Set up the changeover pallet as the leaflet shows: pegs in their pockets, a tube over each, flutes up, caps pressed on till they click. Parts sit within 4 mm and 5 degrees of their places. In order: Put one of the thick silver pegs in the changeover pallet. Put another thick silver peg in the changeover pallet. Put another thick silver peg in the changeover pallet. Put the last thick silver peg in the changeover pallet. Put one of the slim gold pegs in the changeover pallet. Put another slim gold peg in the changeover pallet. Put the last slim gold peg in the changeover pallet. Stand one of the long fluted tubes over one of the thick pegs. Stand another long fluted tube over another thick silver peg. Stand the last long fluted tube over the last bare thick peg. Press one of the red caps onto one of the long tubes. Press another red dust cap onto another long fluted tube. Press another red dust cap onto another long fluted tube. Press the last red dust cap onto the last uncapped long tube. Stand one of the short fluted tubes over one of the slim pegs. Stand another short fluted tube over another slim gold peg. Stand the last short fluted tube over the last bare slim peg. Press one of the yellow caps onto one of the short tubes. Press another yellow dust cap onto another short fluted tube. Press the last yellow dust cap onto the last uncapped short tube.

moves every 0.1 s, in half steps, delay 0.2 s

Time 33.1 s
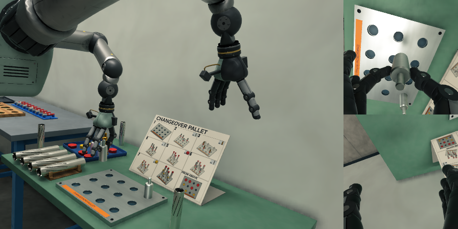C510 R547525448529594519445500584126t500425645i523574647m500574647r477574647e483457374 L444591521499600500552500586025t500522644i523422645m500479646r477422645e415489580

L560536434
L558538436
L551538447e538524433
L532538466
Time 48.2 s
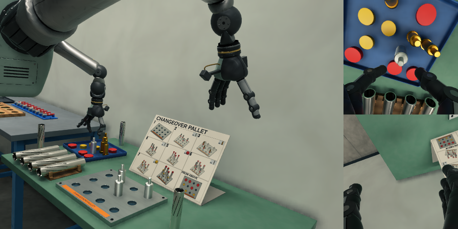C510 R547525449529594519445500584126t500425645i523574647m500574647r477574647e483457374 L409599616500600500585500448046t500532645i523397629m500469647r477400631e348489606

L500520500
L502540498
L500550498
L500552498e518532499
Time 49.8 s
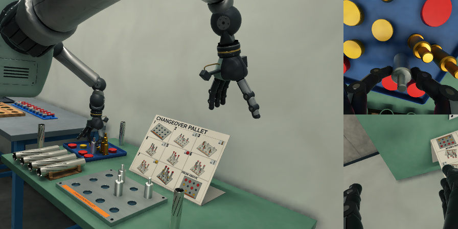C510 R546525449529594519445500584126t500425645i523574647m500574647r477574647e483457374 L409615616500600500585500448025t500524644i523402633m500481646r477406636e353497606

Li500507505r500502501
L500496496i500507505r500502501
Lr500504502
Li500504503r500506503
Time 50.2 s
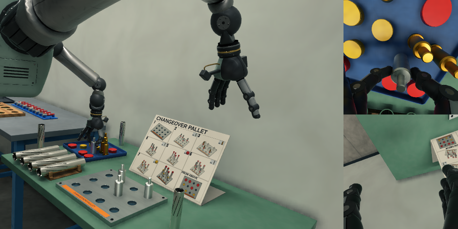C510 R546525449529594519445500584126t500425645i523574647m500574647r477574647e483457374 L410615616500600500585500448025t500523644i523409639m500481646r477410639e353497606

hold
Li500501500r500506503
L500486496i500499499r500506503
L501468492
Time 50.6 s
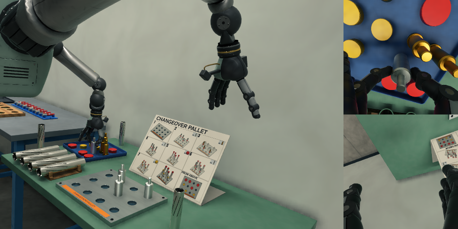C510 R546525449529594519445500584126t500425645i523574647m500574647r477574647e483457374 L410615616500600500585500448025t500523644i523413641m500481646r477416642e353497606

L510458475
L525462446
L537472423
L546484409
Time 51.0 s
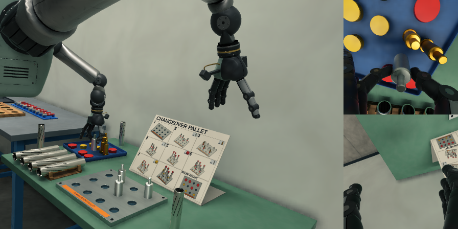C510 R546525449529594519445500584126t500425645i523574647m500574647r477574647e483457374 L412608610500600500585500448025t500523644i523416643m500481646r477421645e352494606

L548492405e560504496
L548492403e568504494
L548490405e568504492
L544490405e571506487
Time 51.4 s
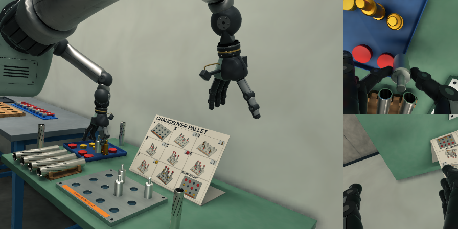C510 R547525449529594519445500584126t500425645i523574647m500574647r477574647e484457374 L423606590499600501585501448025t500523644i523416643m500481646r477421645e364495605

L546490405498500498500e575504483
L548492403
L548492405
L546492405
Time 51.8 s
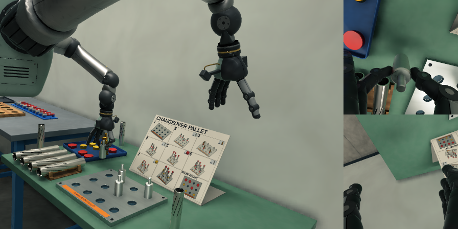C510 R546525449529594519445500584126t500425645i523574647m500574647r477574647e483457374 L434604569500600500585500448025t500523644i523416643m500481646r477421645e380496602

L546492405
L542494411
L531506430
L515522461
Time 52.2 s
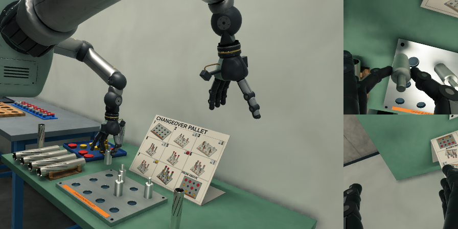C510 R547525449529594519445500584126t500425645i523574647m500574647r477574647e483457374 L444603548499600500586500448025t500523644i523416643m500481646r477421645e397499593

L505524488
L498512498
hold
hold
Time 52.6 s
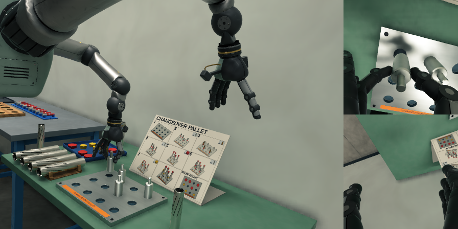C510 R547525449529594519445500584126t500425645i523574647m500574647r477574647e483457374 L446607543499600500585501448025t500523644i523416643m500481646r477421645e402502590

hold
hold
hold
L498500502
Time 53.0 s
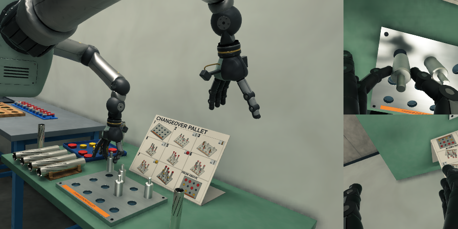C510 R547525448529594519445500584126t500425645i523574647m500574647r477574647e483457374 L446607543499600500585500448025t500523644i523416643m500481646r477421645e402502590

hold
L496498502
hold
hold
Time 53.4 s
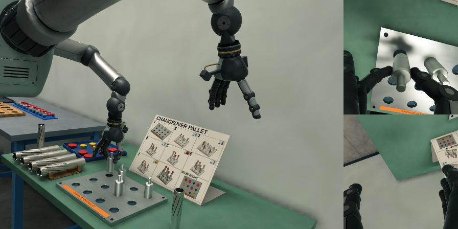C510 R547525449529594519445500584126t500425645i523574647m500574647r477574647e483457374 L446607543499600500585500448025t500523644i523416643m500481646r477421645e402503590

L496510502
L494522502502500498500
L494522502
L494516500
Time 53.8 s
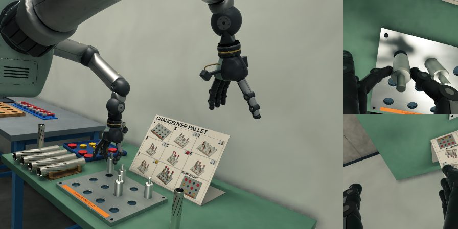C510 R547525448529594519445500584126t500425645i523574647m500574647r477574647e483457374 L446610544500600500586500448025t500523644i523416643m500481646r477421645e402504590

L496514500
L498512500
L498512500
L496510500
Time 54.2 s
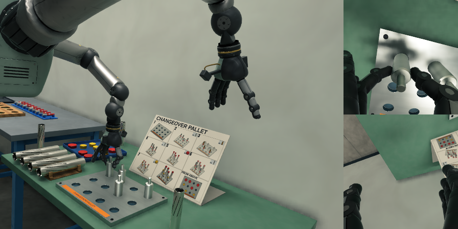C510 R547525448529594519445500584126t500425645i523574647m500574647r477574647e483457374 L446614544500600501585500448025t500523644i523416643m500481646r477421645e402506589

L496506500
hold
hold
Lt500485495i500498499m500522492
L496500500t500499500i500499500m500501500
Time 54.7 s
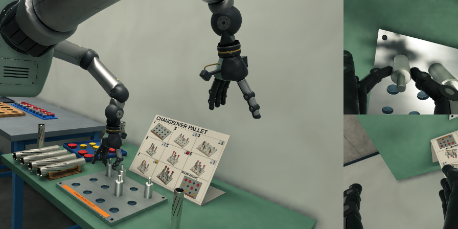C510 R547525448529594519445500584126t500425645i523574647m500574647r477574647e483457374 L446615544500600501585500448025t500523644i523416643m500480646r477421645e402507589

Lt500501500m500500501
Lm500500499
Lt500501499i500501500m500500499
L496496500t500501500i500499500m500500499r500498499
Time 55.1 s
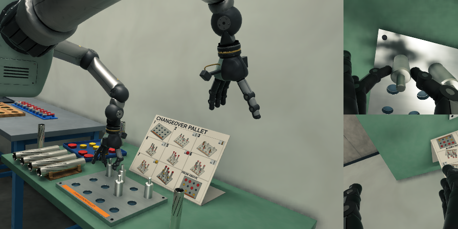C510 R547525448529594519445500584126t500425645i523574647m500574647r477574647e483457374 L446615544500600501585500448029t500525644i523415643m500478647r477421645e402507589

L496478502t500505500i500497498m500494500r500494497e502484502
L496458506i500493496m500495500r500489494e499468508
L491440521500496500500t500507501i500489493m500493501r500487492
L486432537500490500500t500503501i500490493m500497501r500487491
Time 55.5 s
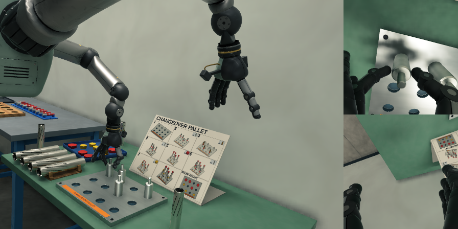C510 R547525449529594519445500584126t500425645i523574647m500574647r477574647e483457374 L446610544500600501586500448037t500528644i523413641m500474646r477416642e401503590

L482432559500484500500i500491493m500498501r500488492
L475440578498480502500i500493494r500491494
L472458592498478502500r500494495
L470476598500478500500t500499500i500496496
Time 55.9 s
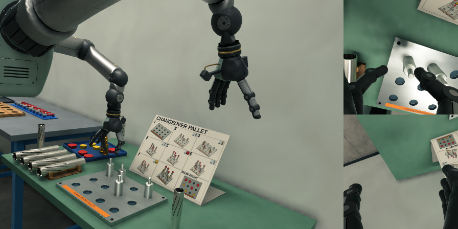C510 R547525448529594519445500584126t500425645i523574647m500574647r477574647e483457374 L442596556500600500591500458043t500531645i523402633m500471647r477400632e391494597

L468490598500478500500r500498498
L469496602500478500500t500499500i500495496m500501500
L469498602500480500500i500496496
L468498600502480500500t500499500i500496496e455490511
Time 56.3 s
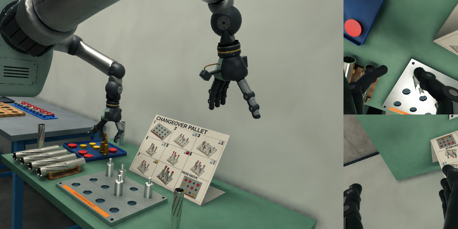C510 R547525449529594519445500584126t500425645i523574647m500574647r477574647e483457374 L436593578500600500597500474042t500531645i523402633m500471647r477401632e375492603

L467498602502480502500i500496496m500501500r500496496
L468500600500480500500t500499500i500496496m500501500r500497497
L470508592500480500500t500499500i500496496r500496497
L473516582500482500500r500497498
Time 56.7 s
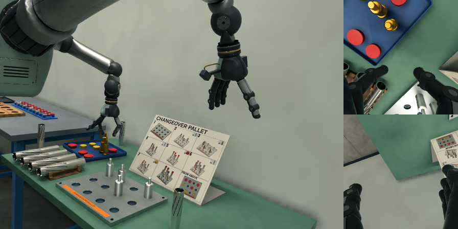C510 R547525449529594519445500584126t500425645i523574647m500574647r477574647e483457374 L430593600500600499599500489041t500530645i523401633m500472647r477400631e364490606

L483526551500490500500
L491530521502496500500
L498518502i500496496
hold
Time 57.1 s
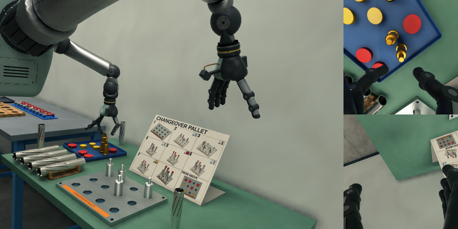C510 R546525449529594519445500584126t500425645i523574647m500574647r477574647e483457374 L426599613500600499600500498040t500529645i523402633m500472647r477398630e362493606

hold
L498498498
L498502500i500494494
L500520502
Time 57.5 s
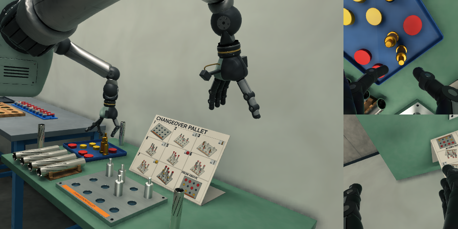C510 R546525449529594519445500584126t500425645i523574647m500574647r477574647e483457374 L426599613500600500600500498040t500529645i523402633m500472647r477399630e362493606

L500538502i500496496
L500550500i500496496
L500552498
L498544498i500496496
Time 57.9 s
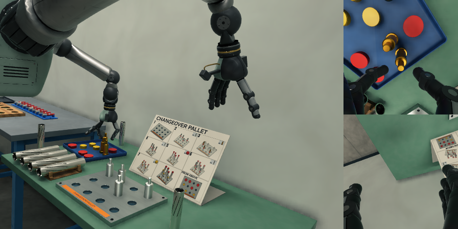C510 R547525449529594519445500584126t500425645i523574647m500574647r477574647e483457374 L427607613499600500600501498040t500529645i523402633m500472647r477399630e365497605

L498534498t500498500m500503500
L498520498t500495500m500506500
Lt500491500m500509500
L498500500t500489500m500511500
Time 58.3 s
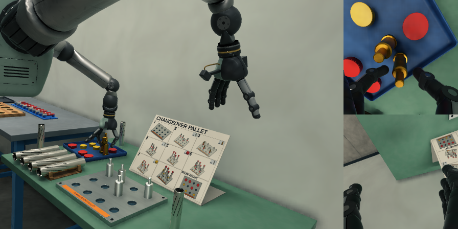C510 R547525449529594519445500584126t500425645i523574647m500574647r477574647e483457374 L427615613499600500600501498036t500528645i523402633m500475647r477399630e367501604

Lt500489500m500506500
Lt500495500m500501499
Lt500495498i500496497m500511496r500499499
Lt500485493i500499499m500529486r500502501
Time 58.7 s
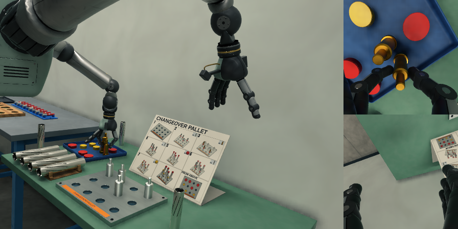C510 R547525449529594519445500584126t500425645i523574647m500574647r477574647e483457374 L427615613500600500600500498022t500519646i523402633m500480648r477399630e367501604

Lt500475487i500502502m500542475r500505504
L498494498t500472485i500506505m500543473r500507505
L496476494t500472485i500506505m500543473r500505504
L495460486i500506505r500503502e492476505
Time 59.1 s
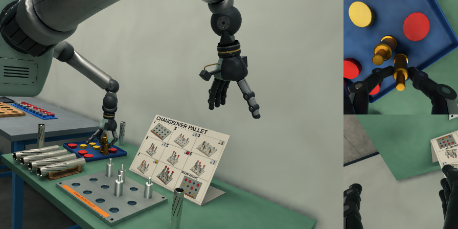C510 R547525449529594519445500584126t500425645i523574647m500574647r477574647e483457374 L427615613500600500600500498018t500518644i523403634m500483646r477406637e367501604

L489456459i500506504r500501501
L485460429r500501501
L480470411i500503502r500502501
L479478399i500504503r500501501
